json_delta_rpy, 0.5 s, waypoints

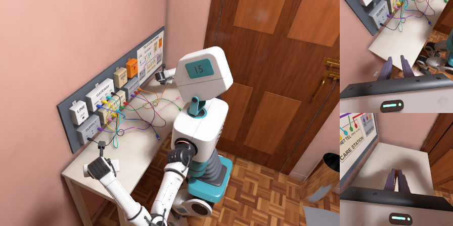R 470 -535 99, 10 -78 -62, -99 -12 -1, 12. L 330 419 233, 38 -45 -81, -77 -64 0, 31. Base. Camera -147 877 1117, 29 -70 -66, -90 -43 6

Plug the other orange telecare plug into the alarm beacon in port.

{"right": {"position": {"x": 20.9, "y": 99.7, "z": 74.3}, "rotation": {"roll": 0.1, "pitch": 0.1, "yaw": 33.8}, "grip": 0.00}, "left": {"position": {"x": -0.1, "y": -0.1, "z": 0.1}}}
